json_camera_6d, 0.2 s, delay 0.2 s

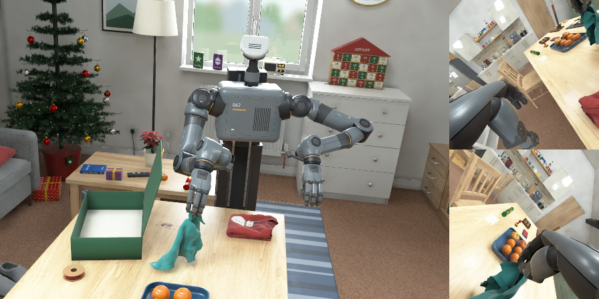R -90 203 1503, -26 96 13, 0 14 -99, 0, tips 17 45 121, 24 57 124, 6 57 124, -13 52 121. L 317 191 1744, -8 98 19, -2 -19 98, 59, tips 17 -8 124, 27 -83 125, 6 -84 125, -16 -83 121. Base. Camera 917, 7 -94 -34
{"right": {"position": [-0.090, 0.203, 1.503], "rotation": [0.965, 0.259, 0.040, 0.004, 0.138, -0.990], "gripper": 0.000, "thumb": [0.017, 0.045, 0.121], "index": [0.024, 0.057, 0.124], "middle": [0.006, 0.057, 0.124], "ring": [-0.013, 0.052, 0.121]}, "left": {"position": [0.317, 0.191, 1.744], "rotation": [-0.997, -0.072, -0.037, -0.023, -0.190, 0.982], "gripper": 0.059, "thumb": [0.017, -0.008, 0.124], "index": [0.027, -0.083, 0.125], "middle": [0.006, -0.084, 0.125], "ring": [-0.016, -0.083, 0.121]}, "base": [0.000, 0.000, 0.000]}

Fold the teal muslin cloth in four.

{"right": {"position": [-0.062, 0.167, 1.502], "rotation": [0.976, 0.212, 0.048, 0.027, 0.101, -0.995], "gripper": 0.000, "thumb": [0.019, 0.052, 0.119], "index": [0.023, 0.050, 0.122], "middle": [0.006, 0.053, 0.123], "ring": [-0.013, 0.051, 0.121]}, "left": {"position": [0.282, 0.186, 1.725], "rotation": [-0.992, -0.109, 0.064, 0.073, -0.080, 0.994], "gripper": 0.049, "thumb": [0.017, -0.014, 0.124], "index": [0.027, -0.079, 0.125], "middle": [0.006, -0.078, 0.125], "ring": [-0.016, -0.078, 0.121]}, "base": [0.000, 0.000, 0.000]}
